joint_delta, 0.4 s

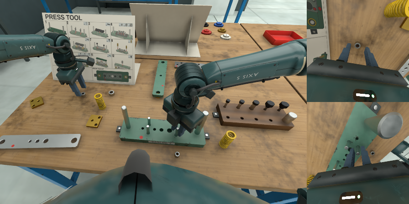R joints 97 36 -108 123 -93 75 141, 350 -109 908, 0 0 -100, -82 -57 0, 20. L joints 98 29 -124 58 -67 69 -77, 596 270 892, 0 0 -100, -98 18 0, 42. Torso joints 395. Base. Head -5 48. Camera 108 -7 1321, 67 -6 -74, -9 -100 0

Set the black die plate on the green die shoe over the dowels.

R524506523507535522495540 B500500500
